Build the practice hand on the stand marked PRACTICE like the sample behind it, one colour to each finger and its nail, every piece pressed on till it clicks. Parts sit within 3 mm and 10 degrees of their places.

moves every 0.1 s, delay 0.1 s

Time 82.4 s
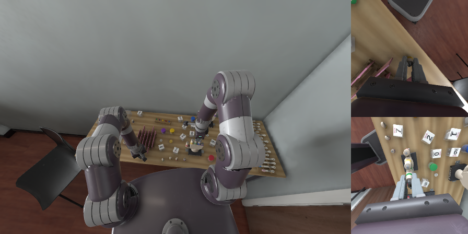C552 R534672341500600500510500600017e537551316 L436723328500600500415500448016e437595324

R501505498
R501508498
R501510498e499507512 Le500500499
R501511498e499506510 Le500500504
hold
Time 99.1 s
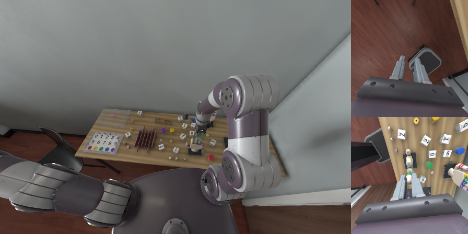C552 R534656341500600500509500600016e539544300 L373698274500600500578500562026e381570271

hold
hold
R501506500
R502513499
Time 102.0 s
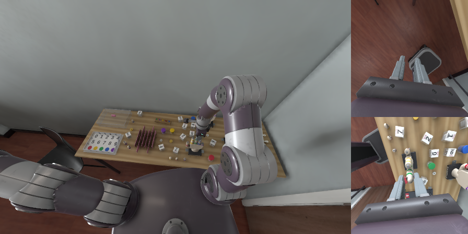C552 R534662341500600501508499600027e538547304 L373698273500600500578500562026e381570271

R494449497499496500500
R485446493499489500500
R475453489499482500500
R465472485500477500500
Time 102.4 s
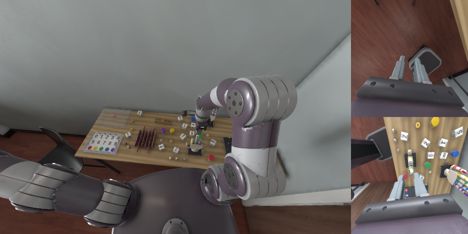C552 R528642339500600501494499600027e538538289 L373698274500600500578500562026e381570272

R458494482499475500500
R455517482499473501500e483503509
R456534483499470501500e476509521
R462546484499469501500e470515528
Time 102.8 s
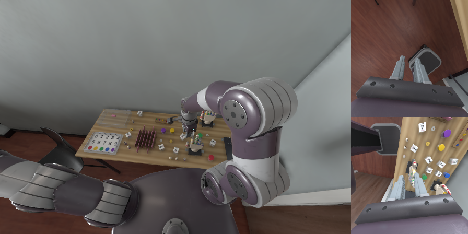C552 R510647332501600500457500590027e531540290 L373699274500600500578500562026e381571272

R468552486499468501500
R473555488500468502500
R477558489500468502500
R479559490500468502500
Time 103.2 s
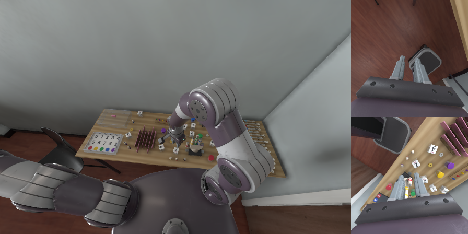C552 R499666327501600500425501567027e521547299 L373699274500600499578500562026e381571272

R479559490500469501500
R478556488500472501500
R477551486500475501500
R479537487500482502500
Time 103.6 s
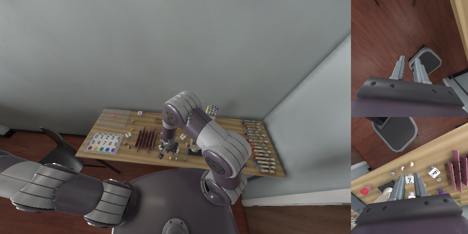C552 R488693323501600500404501527027e501569310 L373699273500600499578500562026e381571272

R484524490500488502500
R491511494501494501500
hold
R501500498500499501500
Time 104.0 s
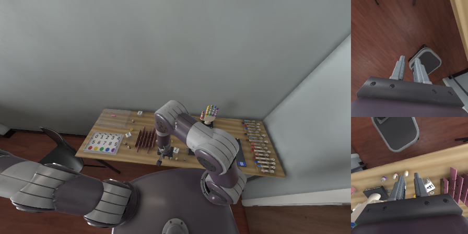C552 R483699321501600500401501516027e496575309 L373699274500600499578500562026e381571272

hold
hold
hold
hold
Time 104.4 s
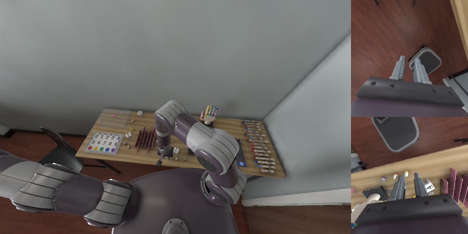C552 R483699320500600500401500515027e496575309 L373699274500600499578500562026e381571272

B500501494
B500503484
B499505471
B499507460
B499509449
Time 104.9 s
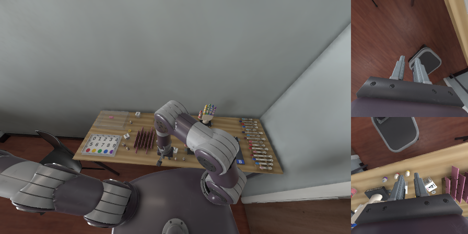C552 R483699320500600500401500515027e497575309 L373699274500600499578500562026e381571274

B500511440
B499512432
B499513426
B499513422
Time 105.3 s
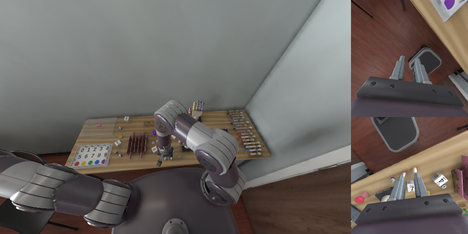C552 R483699320500600500401500515027e496575310 L373699274500600500578500562026e381571272

B500514419
B499514419
B499514420
B499514423
